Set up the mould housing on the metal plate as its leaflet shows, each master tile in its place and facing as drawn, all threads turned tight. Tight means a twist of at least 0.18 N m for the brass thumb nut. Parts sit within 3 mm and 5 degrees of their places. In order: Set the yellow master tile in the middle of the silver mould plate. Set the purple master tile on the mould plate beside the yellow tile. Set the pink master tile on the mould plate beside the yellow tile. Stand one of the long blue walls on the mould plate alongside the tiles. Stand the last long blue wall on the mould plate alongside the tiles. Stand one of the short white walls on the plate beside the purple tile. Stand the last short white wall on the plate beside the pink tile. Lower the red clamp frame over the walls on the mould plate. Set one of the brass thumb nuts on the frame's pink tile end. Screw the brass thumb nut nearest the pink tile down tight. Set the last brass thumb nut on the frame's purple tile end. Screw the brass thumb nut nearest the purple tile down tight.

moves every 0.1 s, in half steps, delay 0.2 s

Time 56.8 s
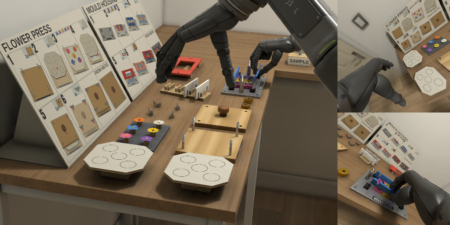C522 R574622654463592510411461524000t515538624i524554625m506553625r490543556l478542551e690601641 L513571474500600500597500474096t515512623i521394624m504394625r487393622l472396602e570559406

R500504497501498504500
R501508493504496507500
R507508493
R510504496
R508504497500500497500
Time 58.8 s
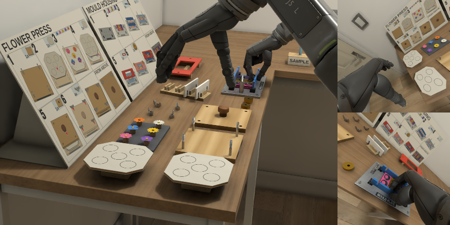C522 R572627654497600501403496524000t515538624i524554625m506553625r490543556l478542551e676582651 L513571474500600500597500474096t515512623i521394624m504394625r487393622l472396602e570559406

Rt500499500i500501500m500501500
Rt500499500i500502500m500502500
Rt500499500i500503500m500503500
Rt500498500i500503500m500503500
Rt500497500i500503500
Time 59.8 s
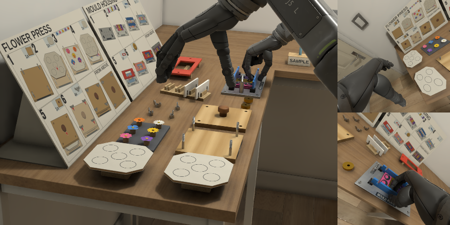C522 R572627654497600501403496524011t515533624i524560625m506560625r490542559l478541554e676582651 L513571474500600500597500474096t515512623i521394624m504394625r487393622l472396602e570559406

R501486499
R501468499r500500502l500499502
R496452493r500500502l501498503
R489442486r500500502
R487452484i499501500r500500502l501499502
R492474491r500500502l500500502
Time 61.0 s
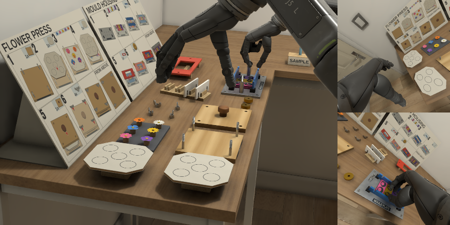C522 R570615652497600501403496524012t515533624i523561625m506560625r490540565l479539559e673578652 L513571474500600500597500474096t515512623i521394624m504394625r487393622l472396602e570559406

hold
Re487574496
Re479596493
R497498494e469606491
R487498484t500499500m501501500e458598491
R470492467e443562497
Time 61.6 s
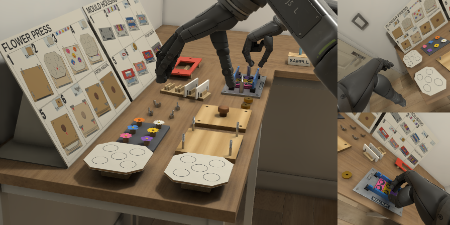C522 R571615654497600501404496527012t515533624i523561625m506560625r490540566l479539559e672588651 L513571474500600500597500474096t515512623i521394624m504394625r487393622l472396602e570559406

R458480457500502500500
R454480450500506500500
R441486437500508500500
R425492422500508500500
R416494415500508500500
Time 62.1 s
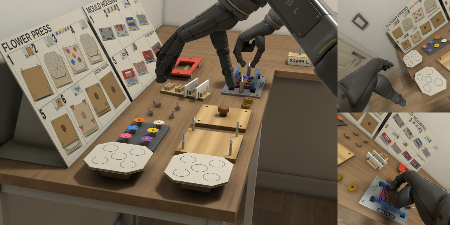C522 R560613642497600501404497529014t515532624i523561625m507561625r490540566l479539559e654598651 L513571474500600500597500474096t515512623i521394624m504394625r487393622l472396602e570559406

R414494413500508500500
R416496412499508499500
R420496413499508499500
R418496415500508500500
R418496415500510500500
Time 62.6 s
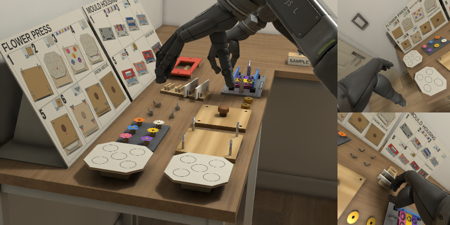C522 R537613619499600500407499536014t515532624i523561625m507561625r490540566l479539559e620607641 L513571474500600500597500474096t515512623i521394624m504394625r487393622l472396602e570559406

R420498416500510500500
R420498419500508500500
R430498429500506500500
R441498437499506501500
R459498456499506501500
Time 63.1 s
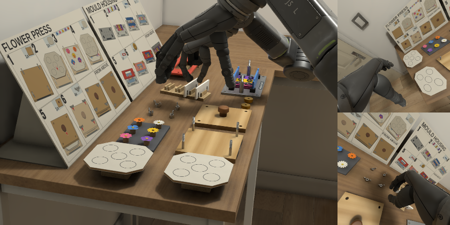C522 R516612598501600501410500543014t515532624i523561625m507561625r490540566l479539559e596605623 L513571473500600500597500474096t515512623i521394624m504394625r487393622l472396602e570559406

R473498473
R487498487
hold
hold
R503498503
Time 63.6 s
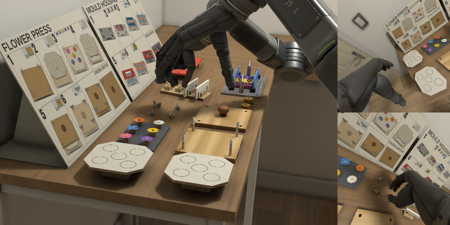C522 R509612590500600500411500545014t515532624i523561625m507561625r490540566l479539559e590603616 L513571473500600500597500474096t515512623i521394624m504394625r487393622l472396602e570559406

hold
hold
R503498503
hold
R503498503
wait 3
B500493500
B500480500
B500465501
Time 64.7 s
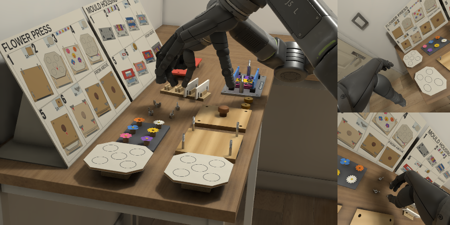C522 R509612591500600500411500545014t515532624i523561625m507561625r490540566l479539559e590603617 L513571473500600500597500474096t515512623i521394624m504394625r487393622l472396602e570559406

B500452500
B500445500
B500441500
B500444501
B500449501
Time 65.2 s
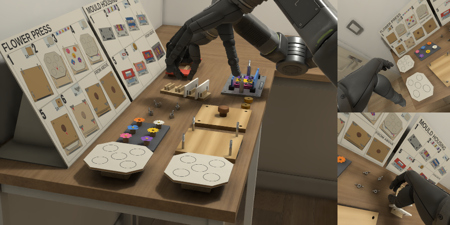C522 R515613614500600500411500545014t515532624i523561625m507561625r490540566l479539559e597603642 L519571496500600500597500474096t515512623i521394624m504394625r487393622l472396602e576559431

B500460501
B500473500
B500488500
hold
hold
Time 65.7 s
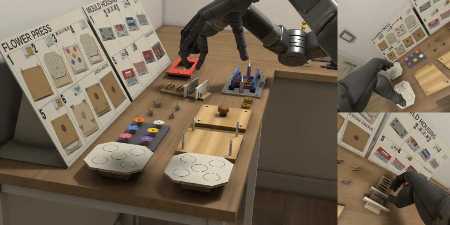C522 R521613635500600499411500545014t515532624i523561625m507561625r490540566l479539559e601603659 L525571518500600499597500474096t515512623i521394624m504394625r487393622l472396602e582559449

hold
hold
hold
hold
R503498500
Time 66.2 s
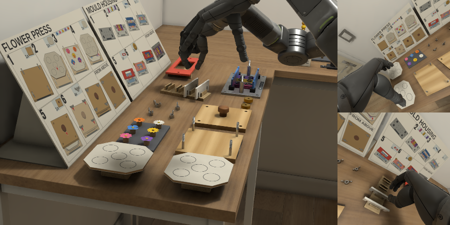C522 R520613633500600500411500545014t515532624i523561625m507561625r490540566l479539559e601603659 L524571516500600500597500474096t515512623i521394624m504394625r487393622l472396602e582559448

hold
hold
hold
R503508497
R503516492
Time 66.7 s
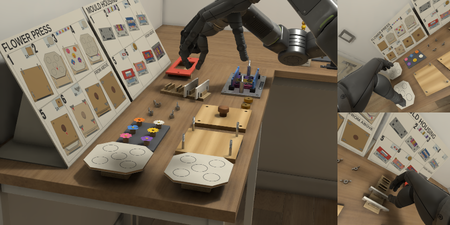C522 R520613633500600500411500545014t515532624i523561625m507561625r490540566l479539559e601603659 L524571516500600500597500474096t515512623i521394624m504394625r487393622l472396602e582559448

R503522492
R501518499
R501512501
R501506501
hold
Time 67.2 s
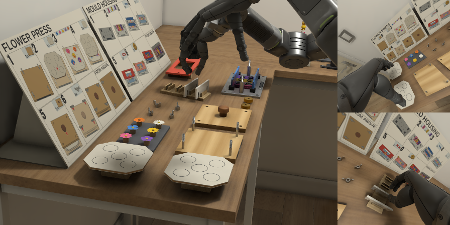C522 R520617632500600500410500545014t515532624i523561625m507561625r490540566l479539559e602606658 L524571516500600500597500474096t515512623i521394624m504394625r487393622l472396602e582559448

R503500500
hold
hold
hold
R503506503
